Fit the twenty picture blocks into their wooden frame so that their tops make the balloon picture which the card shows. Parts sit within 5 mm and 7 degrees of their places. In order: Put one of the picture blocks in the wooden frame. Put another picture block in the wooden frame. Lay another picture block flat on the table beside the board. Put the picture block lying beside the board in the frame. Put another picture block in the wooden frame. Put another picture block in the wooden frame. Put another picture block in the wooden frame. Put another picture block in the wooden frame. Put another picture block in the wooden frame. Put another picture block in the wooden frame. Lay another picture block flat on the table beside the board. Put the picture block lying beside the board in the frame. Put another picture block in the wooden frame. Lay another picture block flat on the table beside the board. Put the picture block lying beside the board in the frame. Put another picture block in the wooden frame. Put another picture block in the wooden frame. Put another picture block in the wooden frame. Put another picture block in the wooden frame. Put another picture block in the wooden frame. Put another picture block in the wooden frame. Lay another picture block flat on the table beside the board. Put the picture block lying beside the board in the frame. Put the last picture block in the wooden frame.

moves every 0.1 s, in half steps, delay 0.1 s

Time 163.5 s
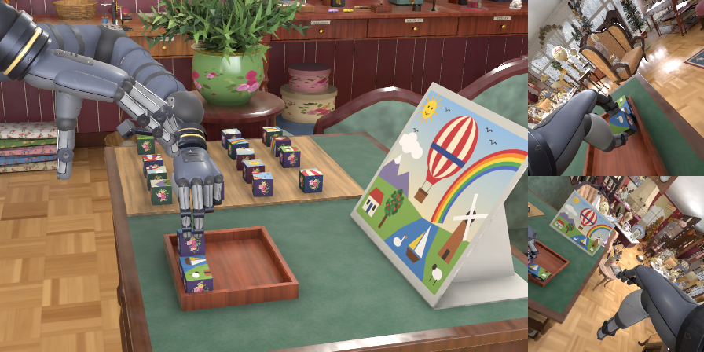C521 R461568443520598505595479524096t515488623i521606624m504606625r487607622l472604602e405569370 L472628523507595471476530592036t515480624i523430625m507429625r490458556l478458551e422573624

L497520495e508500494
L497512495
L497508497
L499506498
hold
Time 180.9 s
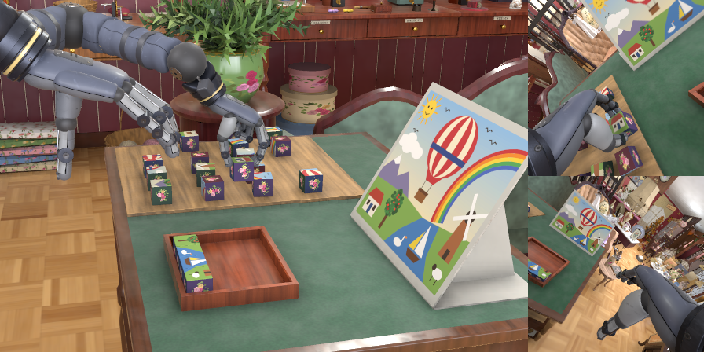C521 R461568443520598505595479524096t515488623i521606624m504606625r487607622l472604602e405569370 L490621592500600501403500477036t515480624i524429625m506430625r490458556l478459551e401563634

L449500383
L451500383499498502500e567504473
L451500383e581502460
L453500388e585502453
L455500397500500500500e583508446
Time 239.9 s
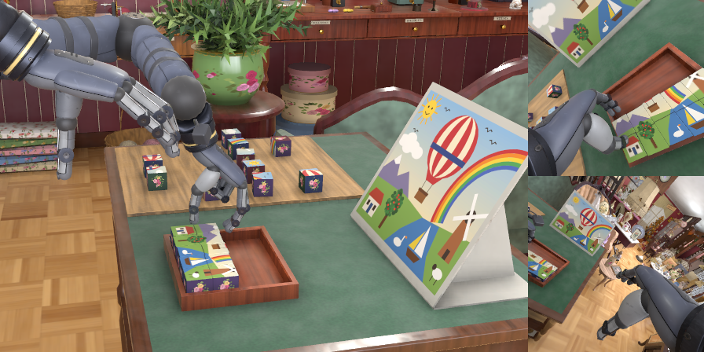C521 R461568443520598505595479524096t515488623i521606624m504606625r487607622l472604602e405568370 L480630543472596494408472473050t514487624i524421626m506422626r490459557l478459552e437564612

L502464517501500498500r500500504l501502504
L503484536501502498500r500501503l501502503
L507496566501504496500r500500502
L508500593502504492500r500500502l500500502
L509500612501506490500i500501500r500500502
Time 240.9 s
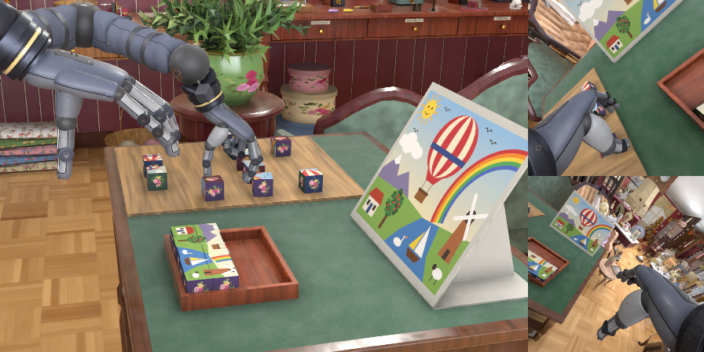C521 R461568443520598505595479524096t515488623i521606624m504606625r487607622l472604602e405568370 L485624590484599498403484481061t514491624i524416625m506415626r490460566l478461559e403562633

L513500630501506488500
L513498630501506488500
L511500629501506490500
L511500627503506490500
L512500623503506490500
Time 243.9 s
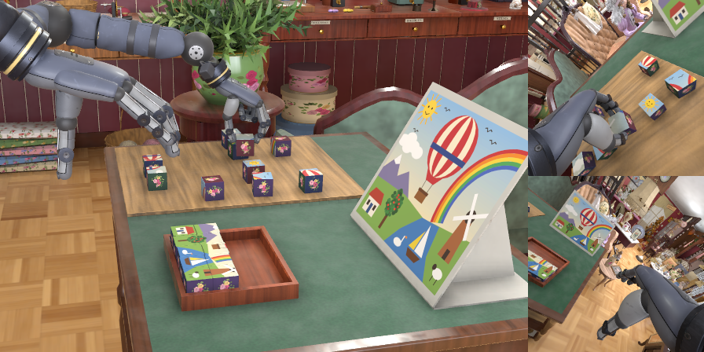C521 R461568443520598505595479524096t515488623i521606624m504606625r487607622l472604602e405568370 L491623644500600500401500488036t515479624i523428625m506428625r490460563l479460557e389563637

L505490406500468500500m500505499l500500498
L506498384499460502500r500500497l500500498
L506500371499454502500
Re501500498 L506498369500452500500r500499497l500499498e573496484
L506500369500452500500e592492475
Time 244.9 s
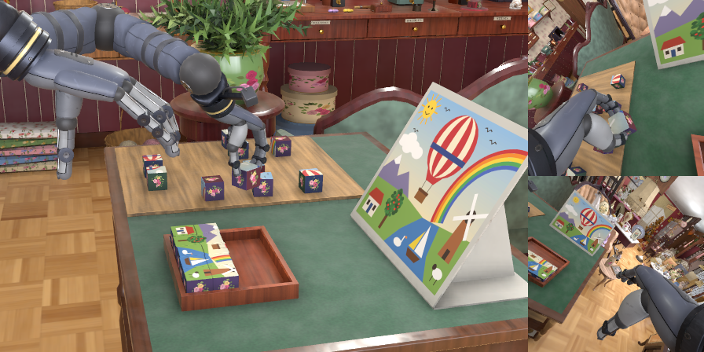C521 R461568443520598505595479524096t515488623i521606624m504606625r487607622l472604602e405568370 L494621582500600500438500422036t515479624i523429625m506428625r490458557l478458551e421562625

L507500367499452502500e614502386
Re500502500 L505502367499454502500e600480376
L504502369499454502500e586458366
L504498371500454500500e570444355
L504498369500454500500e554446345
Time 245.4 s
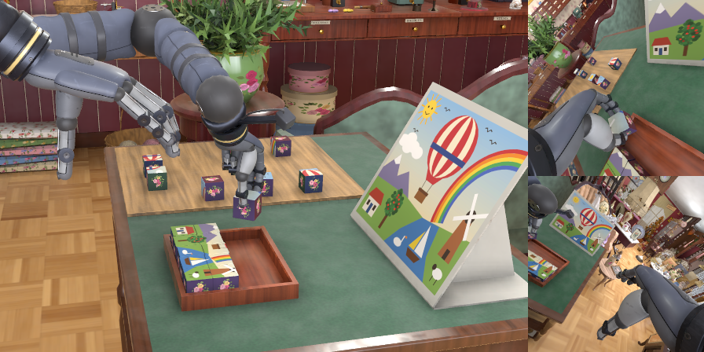C521 R461568443520598505595479524096t515488623i521606624m504606625r487607622l472604602e405569370 L495621546500600500476500403036t515479625i523429625m506428625r490458556l478458551e449558594

L506498371500454500500e536452342
L507498375500454500500e522480350
L505498383500458500500e512512364
L502504407498468499500e502522399
L503508435498478499500
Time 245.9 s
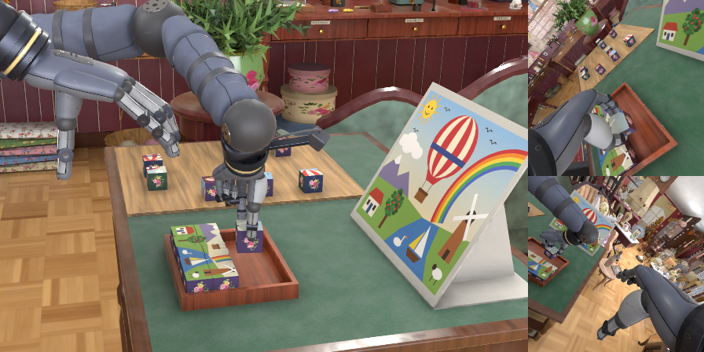C521 R461568442520598505595479524096t515488623i521606624m504606625r487607622l472604602e405568370 L496621514500600501516501401036t515479625i523429625m506428625r490458556l478458551e459551554

L503508466500488500500
L500508485500494500500
hold
hold
hold
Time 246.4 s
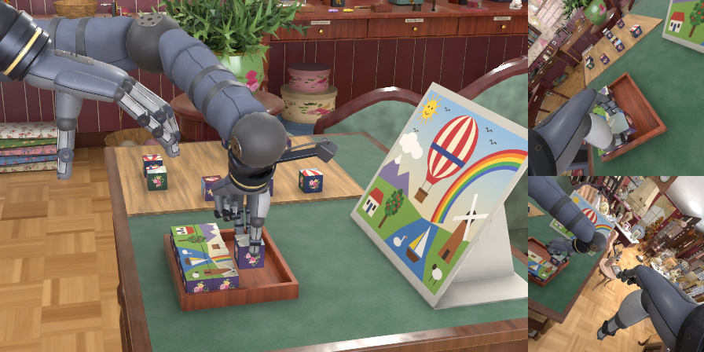C521 R461568443520598505595479524096t515488623i521606624m504606625r487607622l472604602e405569370 L497623507500600501525501403036t515479625i523429625m506428625r490458556l478458551e458555543

L500506500497500497500
L501512498497498495500
L501522498
L501528498
L500534500
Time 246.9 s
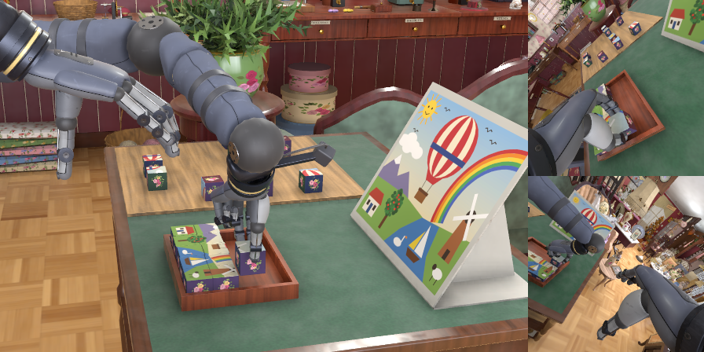C521 R461568443520598505595479524096t515488623i521606624m504606625r487607622l472604602e405569370 L497626507502600499526499403036t515479625i523429625m506428625r490458556l478458551e458556544

L500532500
L497528497
L497520495
L497514497
L497510497
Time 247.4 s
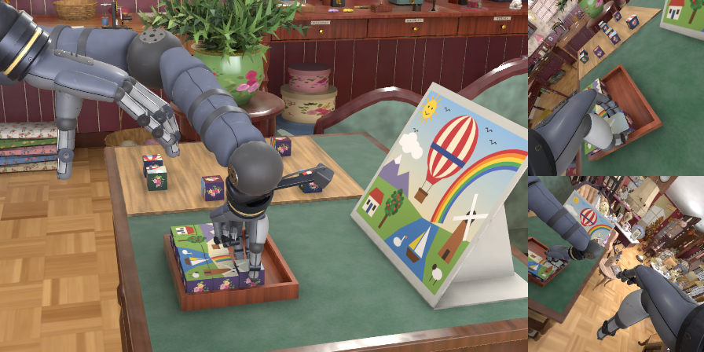C521 R461568443520598505595479524096t515488623i521606624m504606625r487607622l472604602e405569370 L497634506502600499526499403036t515479625i523429625m506428625r490458556l478458551e458561542

L498506499
L498504499
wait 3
L500500500t499495499i500502500m500503500
Lt501500500i500500501m500501500
Lt500502500i500498500m500498500
L500498500t500503500i500497500m500497500
L500488500t500504500i500496500m500496500
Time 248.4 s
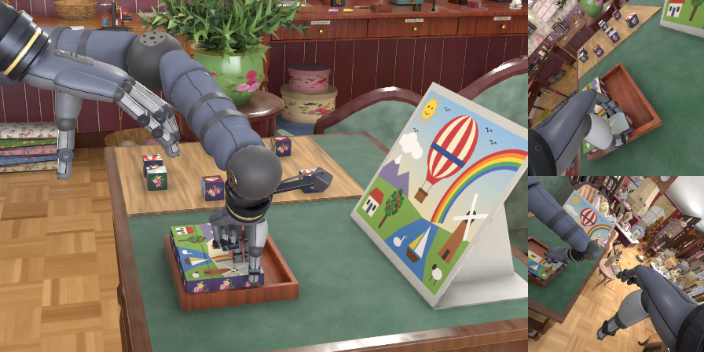C521 R461568443520598505595479524096t515488623i521606624m504606625r487607622l472604602e405569370 L496635506502600499526499403039t516481625i523427625m506427625r490458556l478458551e458562542

L500474500t500507500i500492500m500492500r500501502l500501501
L499458502t500512500i500488500m500487500r501503503l501503503
L501452504i500490500r500502506l501502505e500470508
L506466516501498498500i500494500r500501504e501472513
L514488533501498496500r500500503l500500502
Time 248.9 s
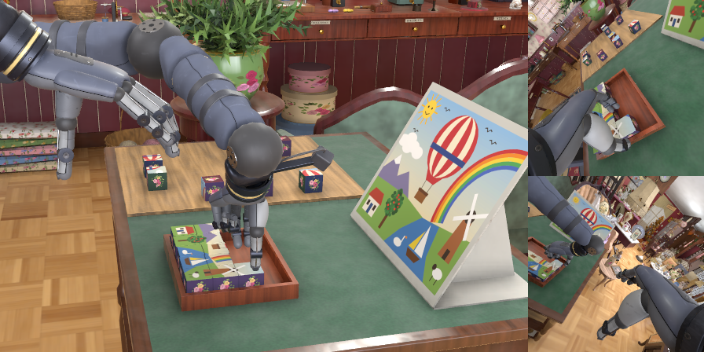C521 R461568443520598505595479524096t515488623i521606624m504606625r487607622l472604602e405568370 L497625507503600499526499403066t515494625i524414626m507413625r490460561l479461555e458556544

L525498561502500494500i500499500r500500502l500500502
L534500588503500490500r500500502
L539500608503500488500t500499500r500500502
L541500619503500488500r500500502l500500502e494480583
L538500622504498486500r500500502
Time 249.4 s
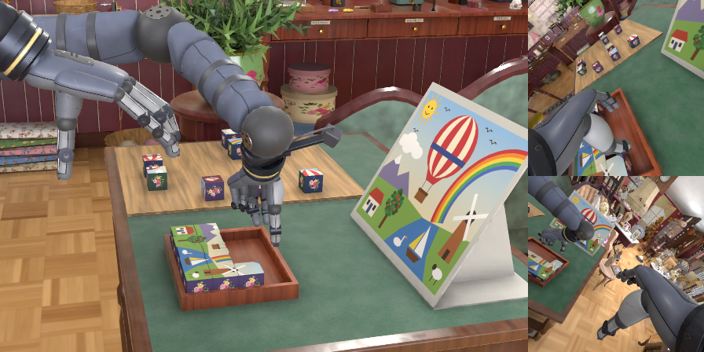C521 R461568443520598505595479524096t515488623i521606624m504606625r487607622l472604602e405568370 L505625527510599501526499404067t515494625i524413626m507412625r490460564l478461557e459554557

L534500621504498486500
L529500622506498487500l501500501
L527500623506500487500e479490577
L523500622504500486500e476488574
L521500622504498486500e473492571
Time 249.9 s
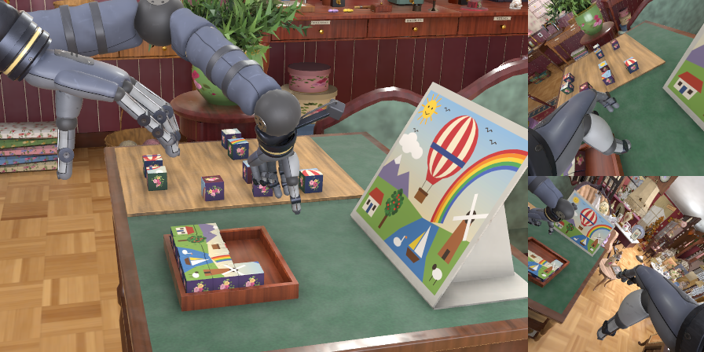C521 R461568443520598505595479524096t515488623i521606624m504606625r487607622l472604602e405568370 L515625563523597505527499404066t516494625i524413626m507412625r490460566l479461559e453550583

L517502623506498487500e467508576
L513500622506500487500e462516579
L508502622504500486500e458524580
L506500624504498486500e456520573
L502500625504498486500
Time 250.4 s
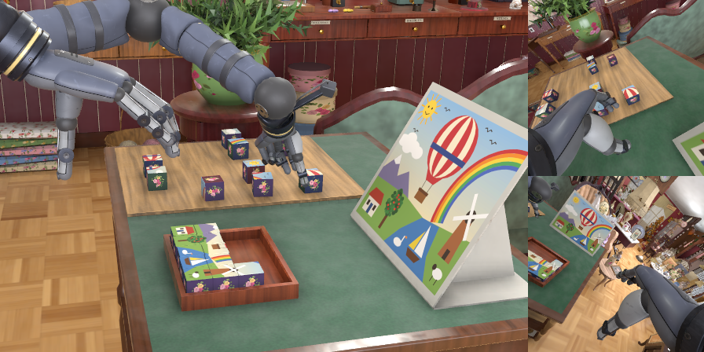C521 R461568443520598505595479524096t515488623i521606624m504606625r487607622l472604602e405569370 L518626596534594509528499404066t516494625i524413626m507412625r490460566l479461559e443554603

L500500624506500487500e449524565
L493502625506500487500e446524562
L491502626504498486500e444514555
L489500625504498485500e450510547
L485500624506500485500e447508544
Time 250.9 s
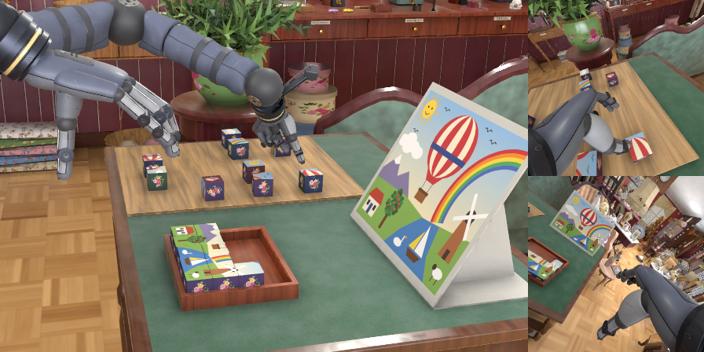C521 R461568443520598505595479524096t515488623i521606624m504606625r487607622l472604602e405569370 L518626627544589512528499404066t516494625i524413626m507412625r490460566l479461559e432557616

L481500623506500487500e450508538
L477500624504498486500e451508535
L474502621504498486500e454512531
L474502613503500488500e460510525
L478504589505500491500
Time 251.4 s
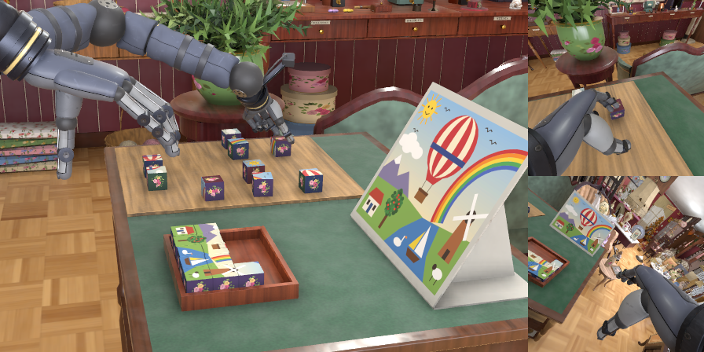C521 R461568443520598505595479524096t515488623i521606624m504606625r487607622l472604602e405568370 L512626660554583516529499404066t516494625i524413626m507412625r490460566l479461559e419560626

L483506562504500493500
L491508535
L496506514501498498500
L499502502
hold
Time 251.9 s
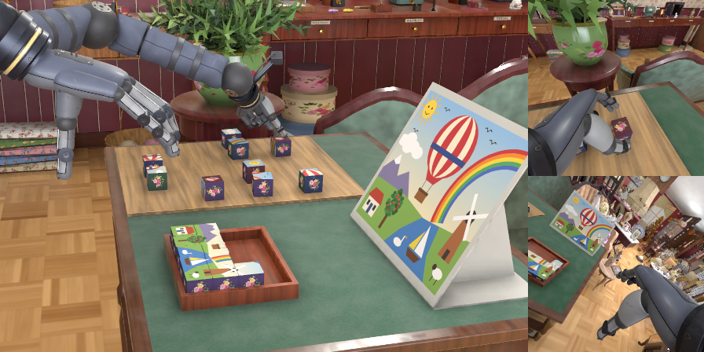C521 R461568443520598505595479524096t515488623i521606624m504606625r487607622l472604602e405569370 L510627672557580517529500404066t516494625i524413626m507412625r490460566l479461559e415562628

hold
L500500500
L500502500t499497500i500504500m500504500
L500512500500502500500m500505500
L502520501t500497500i500504500m500505500
L502528501t500497500i500505500m500505500
L502530501t500497500i500505500m500505500
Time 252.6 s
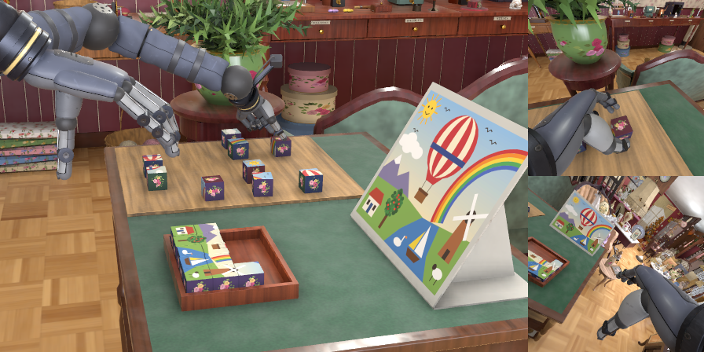C521 R461568443520598505595479524096t515488623i521606624m504606625r487607622l472604602e405569370 L510630672557580517529500404060t515491625i524416626m506417625r490460566l479461559e415563628

L499528502t500496500i500505500m500505500
L498522499i500505500m500505500
L498514499t500496500i500505500m500505500
L500506500t500496500i500505500m500505500
Lt500496500i500505500m500505500
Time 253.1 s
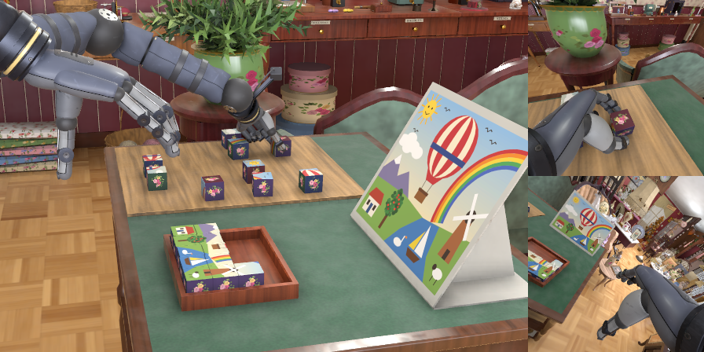C521 R461568443520598505595479524096t515488623i521606624m504606625r487607622l472604602e405569370 L510636672558580517529500404047t515487625i524424626m506425625r490460566l479461559e417565627

Lt500495500i500506500m500505500
Lt500495500i500506500m500505500
L500498500t500498500i500503500m500505500
L500488500t500496499i500502499m500501499
L498474499t501491499i500503499m500502499r500499498l500500498
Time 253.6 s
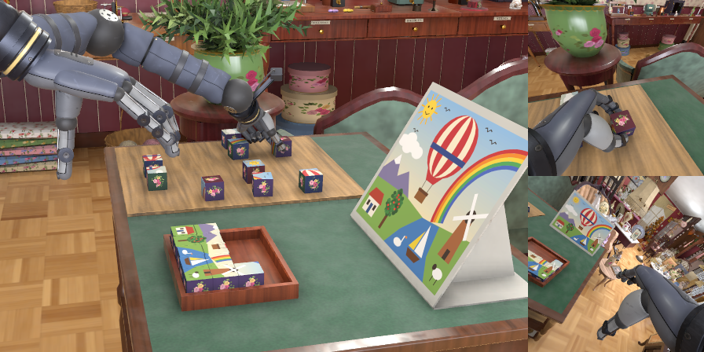C521 R461568443520598505595479524096t515488623i521606624m504606625r487607622l472604602e405569370 L510636672558580517529500404037t515483625i524431626m506431626r490460566l479461559e418565627

L499446498t501487498i499504499m500503498r500500497
L498426491499502502500i499505499l501500497
L492432475497508510500i499507499m500506498r500500497
L488454453495512517500r500500497l501499498
L483476425494518529500r500500497l500500498
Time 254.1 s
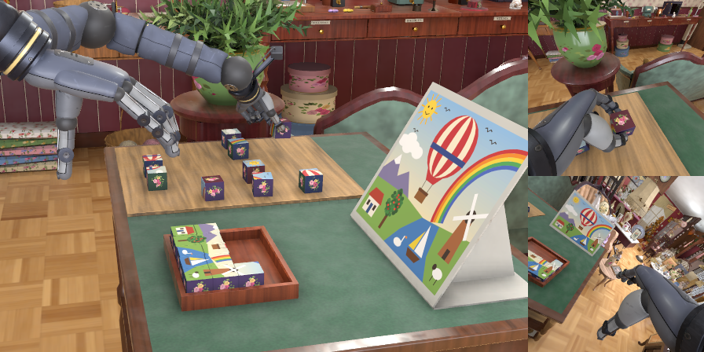C521 R461568443520598505595479524096t515488623i521606624m504606625r487607622l472604602e405569370 L509623669555582515526500404036t515481625i523430626m507430625r490460563l479461556e412561630

L477490401492524537500m499506499r500500497l500500498
L473496385492530544500
L471498378495532548500t501488498r500499497l500499498
L472498372499532549500e534478482
L472500372501530550500
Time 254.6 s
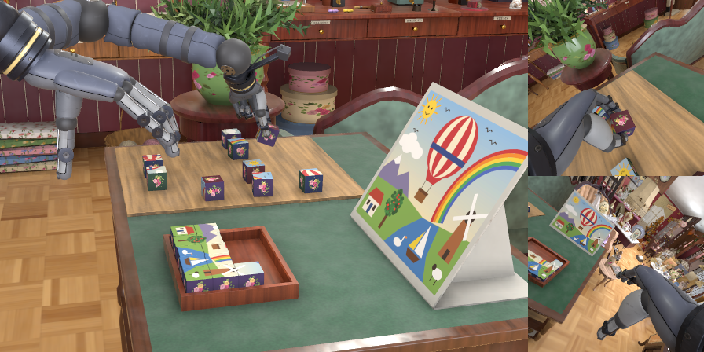C521 R461568443520598505595479524096t515488623i521606624m504606625r487607622l472604602e405569370 L501620643527596501504500400036t515481625i524431626m506431626r490460559l479460553e411558630

L472500372503530551500r499499499l500499499
L471502370505532549500
L469504369507532550500e569478450
L469504369512530549500r500499499l500499499e580470434
L471502368514530547500
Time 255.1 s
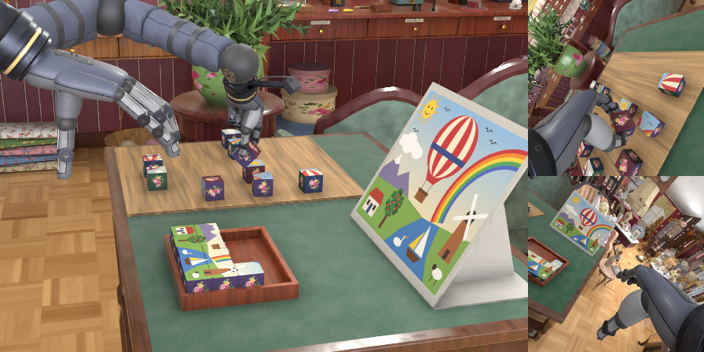C521 R461568443520598505595479524096t515488623i521606624m504606625r487607622l472604602e405568370 L492620610483598504476500403035t515481625i524431626m506431626r490459557l478459552e425553621

L471502370517530546500
L473504385516526540500e573494414
L476506404514522533500e559490419
L482516435510516523500e542498437
L490530462507508512500
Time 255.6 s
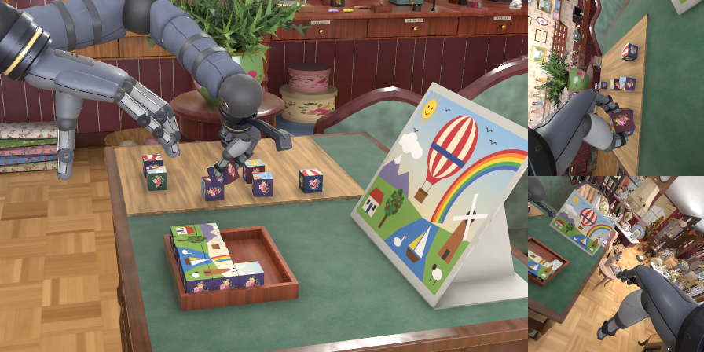C521 R461568443520598505595479524096t515488623i521606624m504606625r487607622l472604602e405568370 L484620579452584526452500412035t515481625i524431626m506431626r490458556l478458551e445549600

L495554486503502505500
L501570498
L500562500
L501540498
L500522500
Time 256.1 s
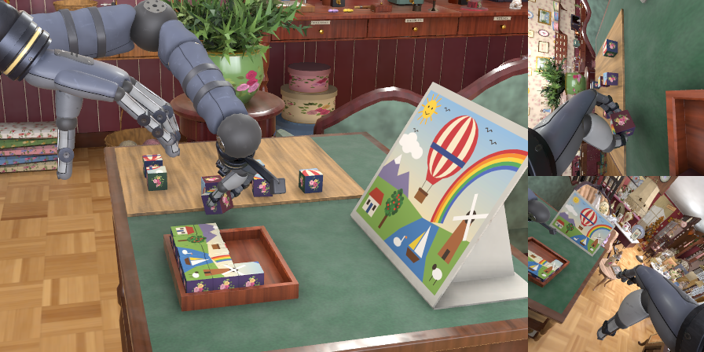C521 R461568443520598505595479524096t515488623i521606624m504606625r487607622l472604602e405569370 L482634575448580531449500414035t515481625i524431626m506431626r490458556l478458551e450556593

L500512500
L500506500
hold
hold
hold
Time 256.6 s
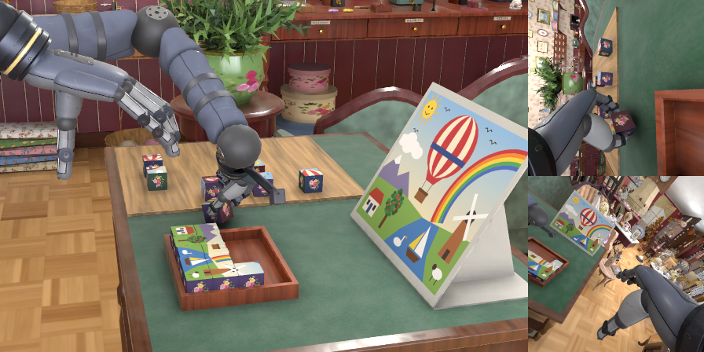C521 R461568443520598505595479524096t515488623i521606624m504606625r487607622l472604602e405569370 L482637574448580531449500414035t515481625i524431626m506431626r490458556l478458551e450558593

Lt500494499i500503499m500503499
L499498502t499500500i500501500m500501500
Lt500501500i500498500m500498500
L500496500t500502500i500497500m500497500
L500486500t500503500i500496500m500496500
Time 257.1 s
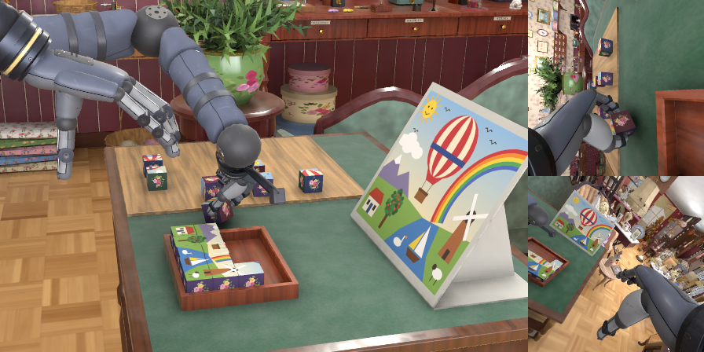C521 R461568443520598505595479524096t515488623i521606624m504606625r487607622l472604602e405569370 L482637574448580531449500414038t515483625i524430626m506430626r490458556l478458551e450558593

L500472500t500507500i500490500m500491500r500501502l500501501
L498454499500502500500t500509500i500487500m500487500r500503503l501502505e494470507
L498444499t500505500r500501506l500501503e492462508
L498456499499508498500r500501504l501501505
L498478499495518495500i500499500m500499500r500500503l501501504
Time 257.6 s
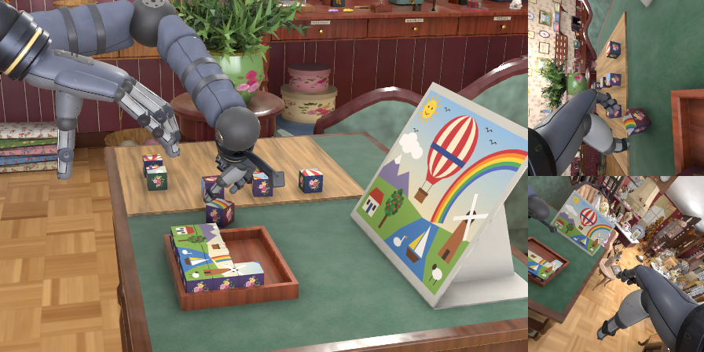C521 R461568443520598505595479524096t515488623i521606624m504606625r487607622l472604602e405569370 L482627574449580531448500415061t515491625i524416626m506416626r490460561l478460555e448551595

L496492499490534489500r500500502
L494498498487546486500r500500502l500501502
L494498500483556485500r500500502
L494498500479562484500r500500502l500500501
L492500500477564486500r500500502
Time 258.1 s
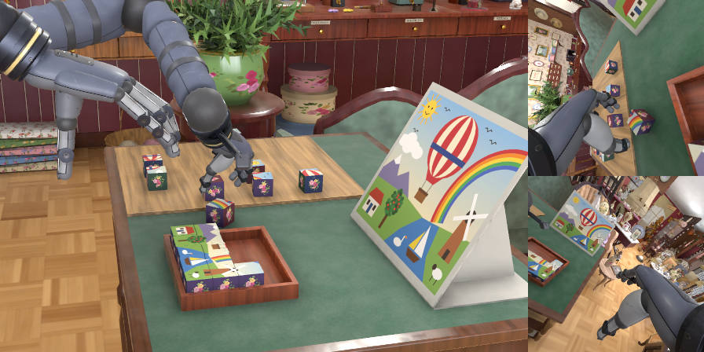C521 R461568443520598505595479524096t515488623i521606624m504606625r487607622l472604602e405569370 L482625574472589537419500441061t515491625i524415626m506415626r490460564l478461559e438548609

L492500500474564489500
L493498502473566493500
L495498505472566495500
L497500505472564497500
L498500506473564501500
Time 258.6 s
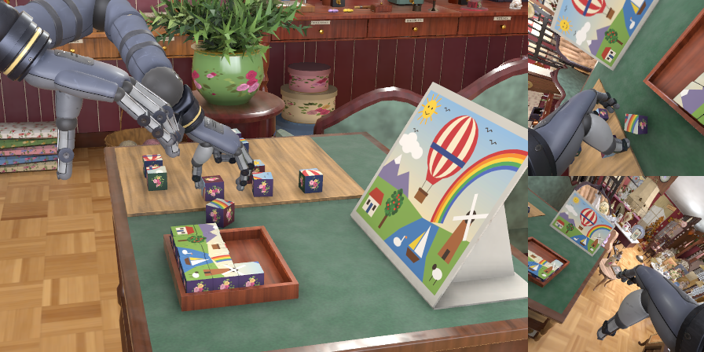C521 R461568443520598505595479524096t515488623i521606624m504606625r487607622l472604602e405569370 L481625574497597526400499492061t515491625i524415626m506415626r490460566l479461559e418552626

L499500504474562505500
L501500504474558505500
L503504505478546504500
L503510505484532504500
L501514502493518504500
